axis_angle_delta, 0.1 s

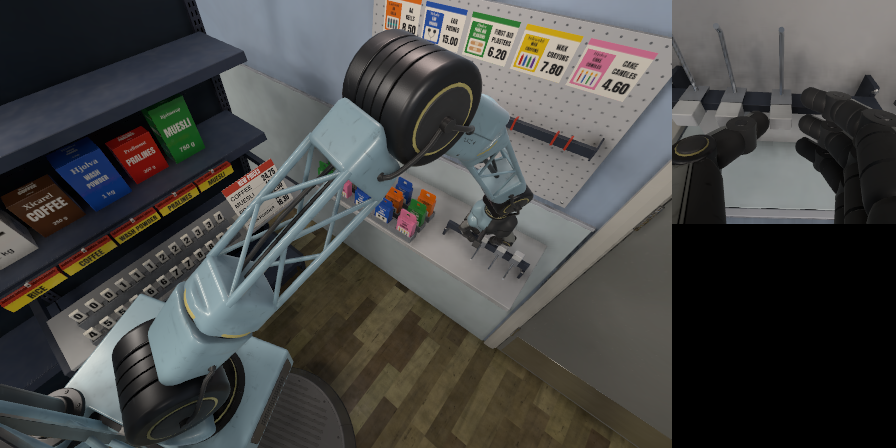R 718 -488 62, 32 -12 -94, 37 93 0, 31, tips 0 -28 176, 30 25 178, 0 26 178, -30 25 178. Base. Camera 44 -285 835, 57 24 -78, 35 -94 -4

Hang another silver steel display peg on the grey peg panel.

position: 0.0 0.1 -0.2; gripper: 3.1; thumb: 0.0 0.0 0.0; index: 0.0 0.0 0.0; middle: 0.0 0.1 0.0; ring: 0.0 0.0 0.0
base: 0.0 0.0 0.0
